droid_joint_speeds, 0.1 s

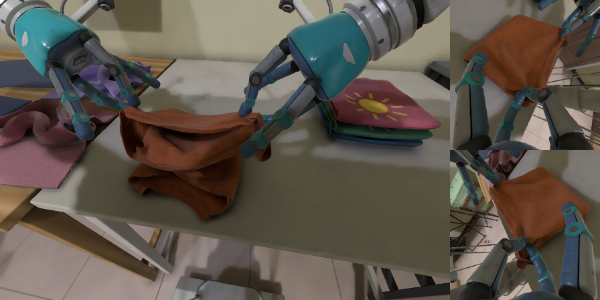R joints 58 42 -66 116 -98 48 -14, 354 9 115, -7 72 -69, -3 -69 -72, 0, tips 0 -3 123, 75 0 122, 0 10 123, -75 0 122. L joints 41 71 -52 118 -70 53 -51, 362 188 111, -7 -70 -71, 3 -71 70, 0, tips 0 4 124, 76 0 122, 0 -9 124, -83 0 119. Torso joints 409. Base. Head 9 46. Camera 157 12 242, 69 10 -72, 15 -99 0

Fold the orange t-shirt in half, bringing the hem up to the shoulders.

[-0.03, -0.02, -0.07, 0.08, -0.22, -0.02, -0.01, 1.00, 0.000, 0.000, 0.000, 0.000, 0.000, 0.000, 0.000, 0.000, 0.000, 0.000, 0.000, 0.000, -0.16, 0.03, 0.01, 0.08, -0.06, -0.11, -0.26, 1.00, 0.000, 0.000, 0.000, 0.000, 0.000, 0.000, 0.000, 0.000, 0.000, 0.000, 0.000, 0.000, 0.000, 0.000, 0.000, 0.00, 0.00, 0.00]
